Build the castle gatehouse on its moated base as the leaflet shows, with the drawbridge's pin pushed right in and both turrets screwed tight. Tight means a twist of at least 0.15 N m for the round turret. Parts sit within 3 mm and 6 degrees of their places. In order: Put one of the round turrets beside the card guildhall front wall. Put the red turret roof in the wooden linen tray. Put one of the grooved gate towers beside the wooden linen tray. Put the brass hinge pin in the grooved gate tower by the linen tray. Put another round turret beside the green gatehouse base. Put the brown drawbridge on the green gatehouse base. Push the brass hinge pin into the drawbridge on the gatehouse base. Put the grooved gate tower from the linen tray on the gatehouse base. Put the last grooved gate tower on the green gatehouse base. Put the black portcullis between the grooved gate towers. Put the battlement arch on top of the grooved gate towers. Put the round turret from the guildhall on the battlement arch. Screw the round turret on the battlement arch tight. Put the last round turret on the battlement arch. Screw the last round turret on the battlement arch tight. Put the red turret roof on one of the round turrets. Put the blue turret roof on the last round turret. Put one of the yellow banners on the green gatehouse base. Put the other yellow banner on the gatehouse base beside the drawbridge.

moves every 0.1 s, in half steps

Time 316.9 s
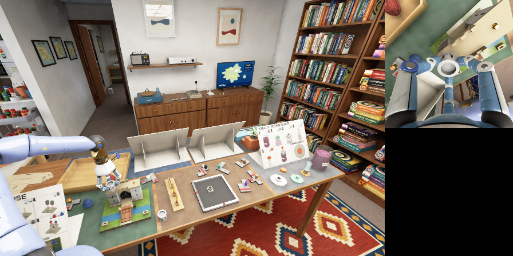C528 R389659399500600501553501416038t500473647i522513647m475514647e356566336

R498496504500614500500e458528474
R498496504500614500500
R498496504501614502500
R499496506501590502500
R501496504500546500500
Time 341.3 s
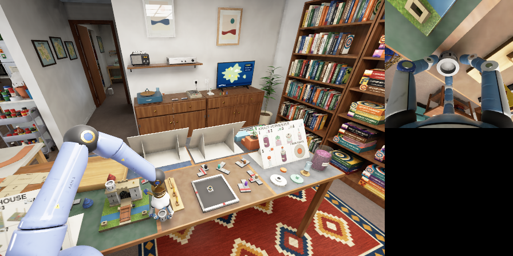C528 R458691379500600500584500554047t500469647i528516646m473516647e414567361

Rt500505500i496498500m504498500
Rt500505500i496498500m504497500
Rt500505500i496498500m504497500
Rt500501500i499499500m501499500
Rt500505498i494496498m506497498
Rt500509496i489493495m511494495
Rt500512495i485491493m514492493
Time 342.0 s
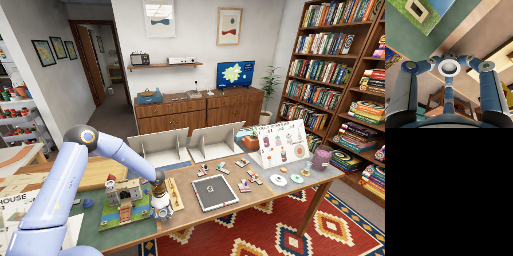C528 R458691379500600500584500554039t500473647i524514647m477514647e414567361

Ri486492494
Rm513492494
hold
Rt500510496
hold
R501492504500496500500
R501474504500490500500
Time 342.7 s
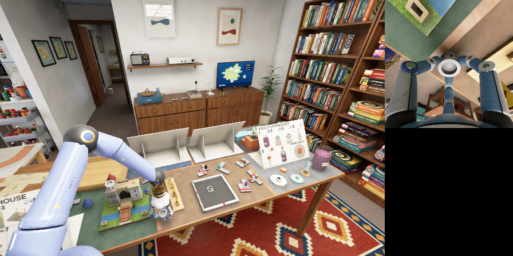C528 R458691379500600500584500555038t500474646i524514646m477513646e414566361

R502446503500474500500
R504416502498450501500
R499400506498432501500
R493402510498426501500
R479416518498424501500
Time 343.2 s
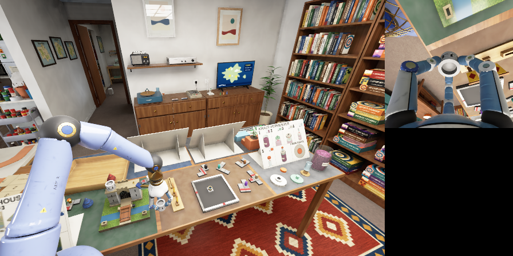C528 R457669380500600501551499586038t500474646i524514646m477513646e411552348

R463434531498426501500
R445454544497426500500
R428474554497426500500e461474465
R417488563500424500500e460482473
R410494563498426501500
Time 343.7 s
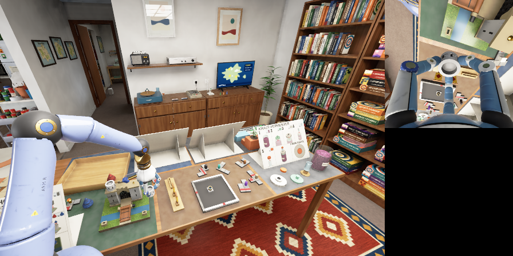C528 R440657390500600500485500599038t500474646i524514646m477513646e405546342

R408494564498426501500
R408494567501426502500
R417496560501434502500
R438496547501448502500
R461500532500468500500
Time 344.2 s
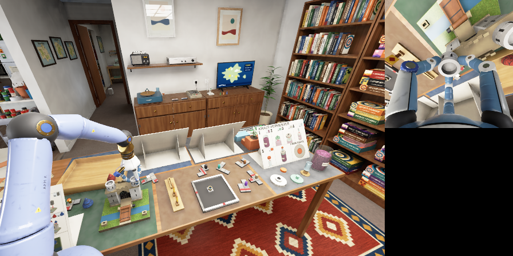C528 R418655404500600500431500573038t500474646i524514646m477513646e400548343

R483502518500486500500
hold
R502502503501500502500
hold
hold
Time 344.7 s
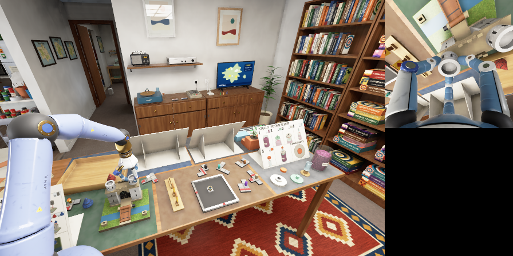C528 R416655406500600501427499568038t500474646i524514646m477513646e400548344

Ri487491494m513493495
hold
hold
hold
hold
R499506508
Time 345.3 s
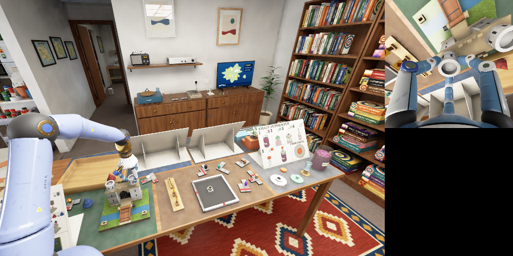C528 R416655406500600501427499568038t500474646i524514646m478513646e400548344

R498506511
R497508512498500501500
R497506512
R500506510
hold
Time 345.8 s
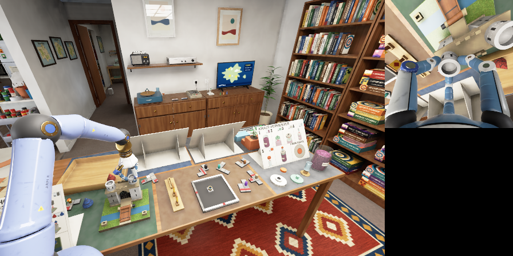C528 R415656408499600500427499568038t500474646i524514646m478513646e400550345

R502508503
R502510503
R501512504
R501512504
R501512504
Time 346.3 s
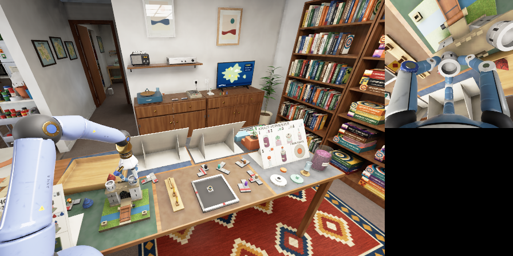C528 R415658408499600500427499568038t500474646i524514646m478513646e400551346

R502510503
hold
hold
R501506504
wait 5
R501506504499542498500
R500506503499584498500
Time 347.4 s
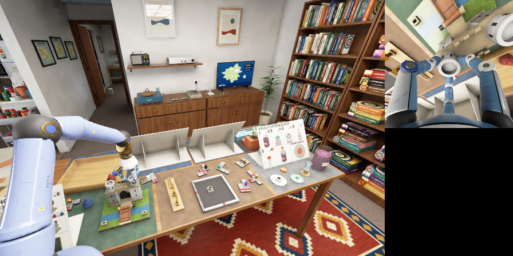C528 R415658408499600500441500581038t500473646i524513646m478513646e399551347

R497506502500604500500i486493494m511492495e455494484
R497504502500606500500
R495504504500608500500
R495504504502606499500
R495504504502606499500i489492495m514493494
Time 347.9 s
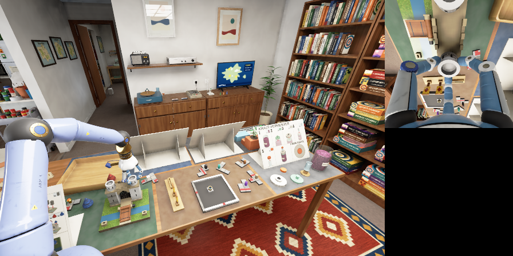C528 R414658407500600500531500595038t500474646i523515646m476513646e391553347

R494504505500606500500e450504483
R493504508500608500500
R493502508500608500500
R493502508502606499500
R493502510502606499500i490489495m515493494
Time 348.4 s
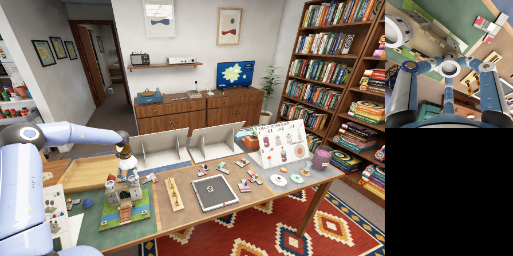C528 R414659408500600500596500529038t500475646i522516646m476514646e382558349

R493502510502606499500
R496502511503606500500e451512485
R496502511503608500500
R496502511500606500500t500508497i488489494m515490494
R496500511500606500500
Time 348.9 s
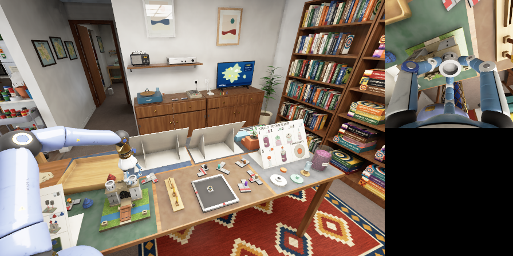C528 R414659408500600499579500439038t500476646i524515646m477516646e374565350

R498500511502606499500
R498500511502608499500
R500500510502606499500i486491494m512489494e456520485
R502500509501606502500e458522487
R500500507502606499500
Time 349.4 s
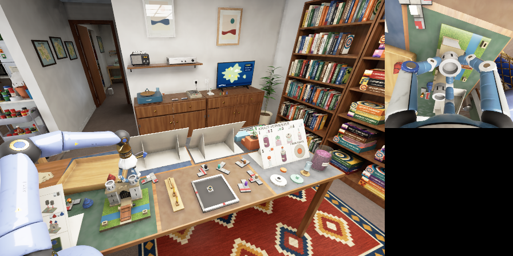C528 R414659409499600500496500400038t500475646i525514646m478515646e368573352

R500500507502606499500
R502500506502600499500
R502500506500566500500i484492494
hold
hold
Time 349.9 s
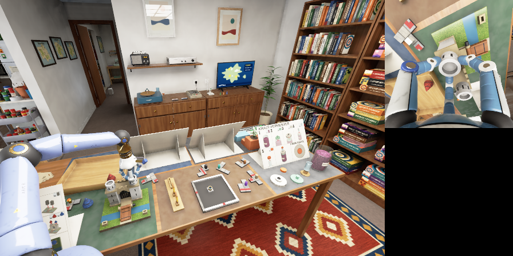C528 R414659409500600499443499418037t500474646i525514646m478514646e365577353

hold
Rt500505498i492496497m506495497
Rt500501500i500499500m501500500
Rt500499500i501500500m499501500
Rt500498500i501501500m499501500
Rt500498500i501501500m498500500
Rt500497500i502501500m498501500
Rt500495500i504502499m495502500
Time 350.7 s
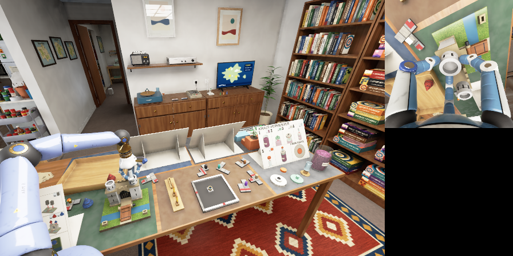C528 R414659409500600500443499418045t500471646i528516647m475516647e365577353

Rt500495500
Ri501500500m496501500
hold
R500504503
R498504501
R499504498500476500500
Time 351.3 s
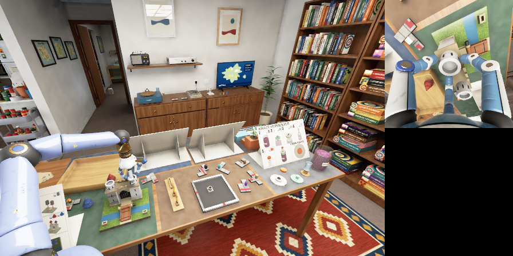C528 R414659409500600500443499418052t500467646i530517647m471517647e365577353

R500502500500432500500e488472474
R502502503498400501500
R502504506498388501500
R502504503498386501500e504460472
R502502503500386500500
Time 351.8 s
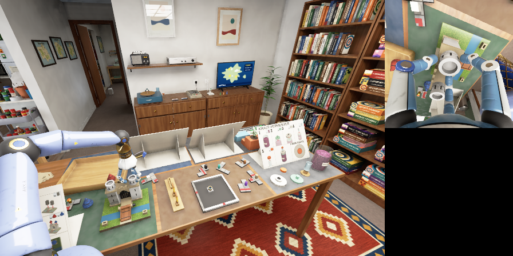C528 R414659408500600499522500402051t500467646i529517647m471517647e369571352

R502502503500386500500
R502504506498386501500
R504504505498388501500e511460474
R501504504498388501500
R502504503500386500500
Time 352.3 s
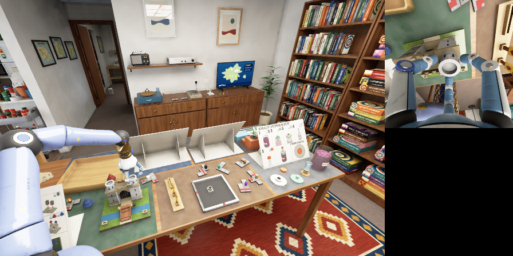C528 R414659408500600500595500467051t500467646i529517647m471517647e376563350

R504502505498386501500
R504502505498386501500e518462474
R501504504498386501500
R501504504498386501500
R502504503500386503500
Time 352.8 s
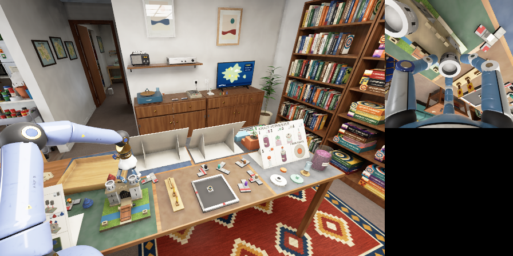C528 R414659408500600500576500565051t500467646i529517647m471517647e384557349

R504504505500386503500e521468474
R502504503498386501500
R501504504498386501500
R504504505498388501500
R504502505500388500500
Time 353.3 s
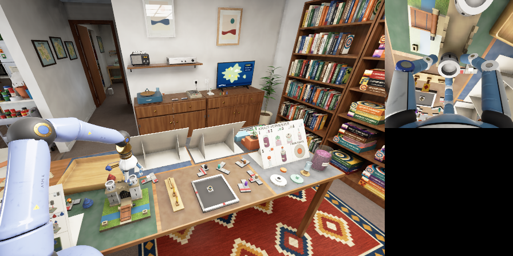C528 R414659408499600500484500599051t500467646i529517647m471517647e394553348

R501502504498388501500
R501504504498386501500
R504504505498386501500e514480479
R502504503498388501500
R501504504498388501500
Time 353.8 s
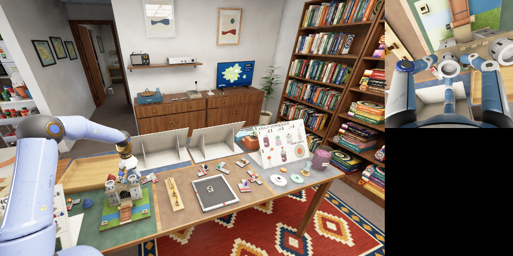C528 R414659408499600500411499546051t500467646i529517647m471517647e401551347

R501504504498388501500
R501504504498386501500
R502504503498386501500
R502504503498386501500
R501504504500386503500
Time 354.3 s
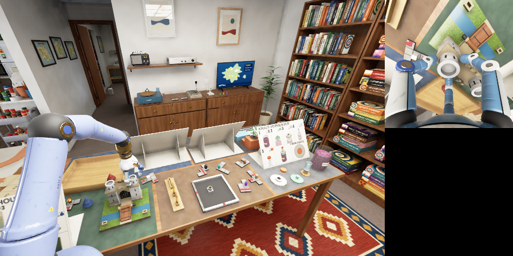C528 R414659408500600499420499440051t500467646i529517647m471517647e410550346

R501504504500388503500
R502502503500412500500
R502502503500454500500
hold
hold
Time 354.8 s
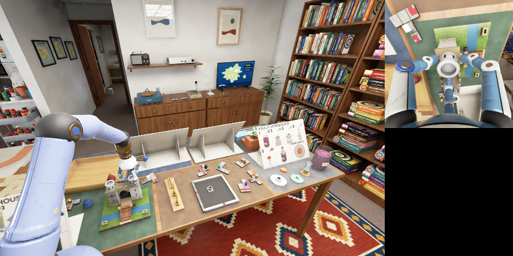C528 R414659408500600500470500405051t500467646i529517647m471517647e415550346

hold
Rt500504500i495497500m504497500
hold
Rt500504500i495497500m504497500
Rt500504500i495497500m505498500
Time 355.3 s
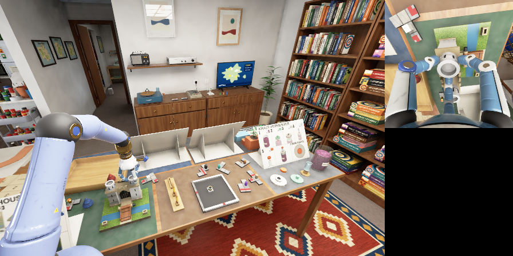C528 R414659408500600500469500405042t500471646i525514647m475514647e415549346

Rt500504500i495497500m505498500
Rt500501500i498499499m501500499
Rt500504498i493496497m506496497
Rt500508497i488493495m511493495
Rt500511496i485492493m514492494
hold
R501502504500524500500
R501502504500568500500i487492494
R501502504500600500500
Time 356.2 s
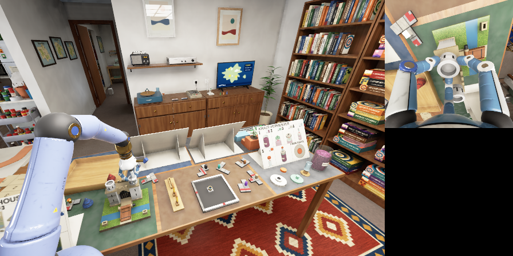C528 R414659408499600500449500414038t500472646i523513646m476514646e413550346

R501502504500612500500
R501500504502614499500
R501500504500614497500e454488485
R502500503499614498500
R504500505500612500500
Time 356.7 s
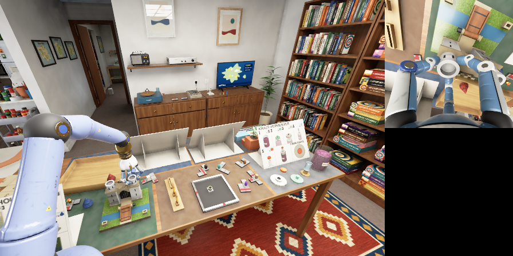C528 R414659408499600500400499498038t500472646i523512646m476514646e406550347

R504500505502612499500
R502500503502614499500
R502500503500614500500m512491495e454492482
R502500503500614500500
R502500503499612498500
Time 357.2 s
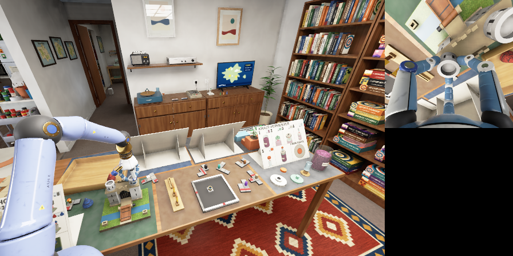C528 R414659408499600500447499584038t500472646i523513646m476514646e398552347

R502498503500614497500
R502498503500614497500
R501498502502614499500
R501498502500612500500
R501498502500614500500e450500483
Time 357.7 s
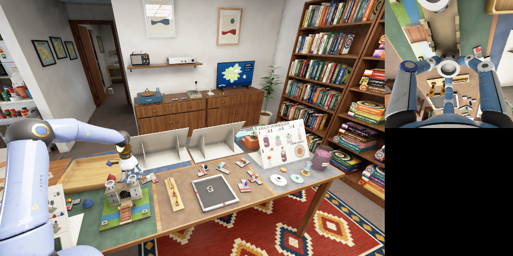C528 R414659409499600500544500590038t500472646i523513646m476514646e390555348

R500498503500614500500
R500498503500614497500
R500498503500612497500
R500498503502612499500
R498496501500614500500
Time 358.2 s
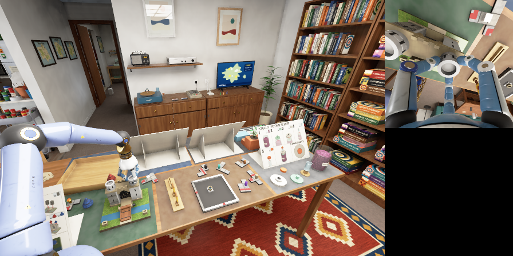C528 R414659408500600500600500508038t500472646i523513647m476514647e381560350

R500496503500614500500e448512481
R498498504500612500500
R498498504502612499500
R500496503499614498500
R500496503499614498500
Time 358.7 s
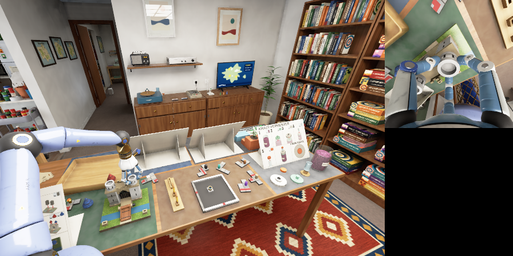C528 R414659408499600500559500419038t500472646i524513647m477514646e372567351

R500496503502612499500e454518482
R500496503502612499500i485493493m511490494
R500496503500614500500
R501496504500614500500
R501496504500590500500
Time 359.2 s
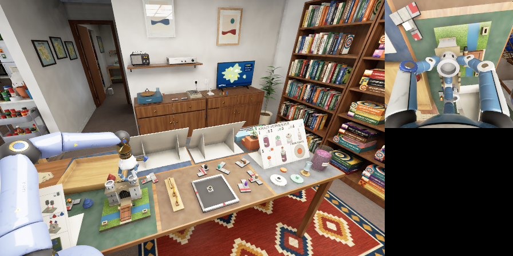C528 R414659408499600500461499408038t500472646i523513647m476513646e366575353

R501496504499546498500
hold
hold
hold
Rt500506498i493496497m506496497
Rt500499500i500499500m501500500
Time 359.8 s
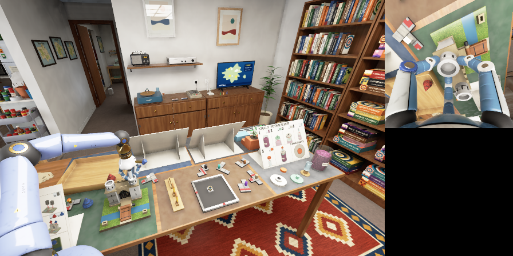C528 R414659408499600499444499417039t500472646i523513647m476513646e366576353

Ri501500500m499500500
Rt500498500i502501500m499501500
R502502503500500500500t500498500m499501500
Rt500497500i502501500m498501500
Rt500497500i505503500m496503500
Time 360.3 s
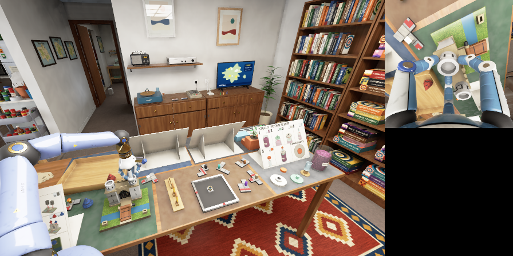C528 R414659408500600500444499417044t500468647i525514647m473514647e366576353

hold
Ri503502500m498502500
R501502504
hold
hold
R501504504500476500500e480488477
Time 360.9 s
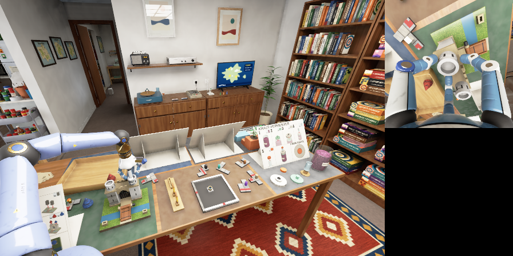C528 R414658408500600500445499417051t500466647i529517647m471517647e366576353

R502504503500432500500
R502504503498398501500
R502504503498388501500e502458473
R502504506500388500500
R501504504500386500500
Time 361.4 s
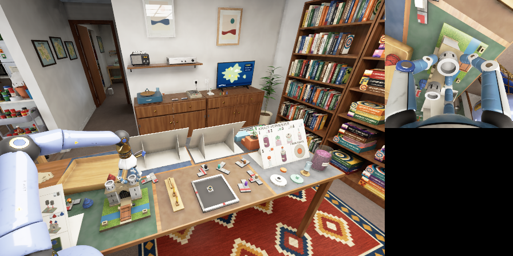C528 R414659408500600500532500405051t500466647i529517647m471517647e370570352

R502502503498386501500e508458471
R502502503498386501500
R501504504498386501500
R502504503498386501500
R504504505498386501500e514460472
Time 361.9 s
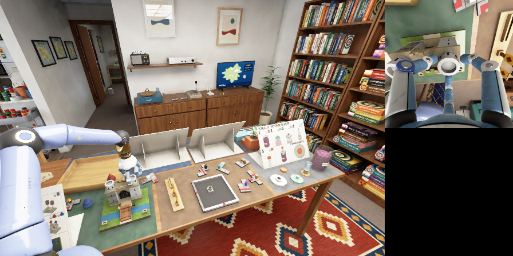C528 R414659408500600500598500479051t500466647i529517647m471517647e377562350

R504502505500386500500
R501504504498386501500
R501504504498386501500
R504504505498386501500e521466474
R504502505500386503500
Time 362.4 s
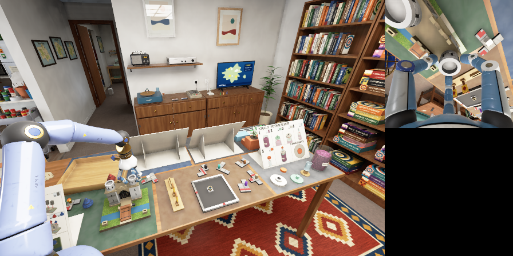C528 R414659408500600500568500574051t500466647i529517647m471517647e386556349

R502502503498386501500
R502504503498386501500
R501504504498386501500e518474477
R502504506498388501500
R501504504498386501500
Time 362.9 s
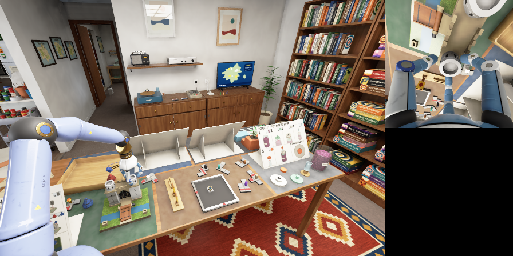C528 R414659408499600500472500596051t500466647i529517647m471517647e394553347

R502504503498386501500
R502502503498386501500
R501504504498388501500
R502504506498388501500
R504504505498386501500e514480479
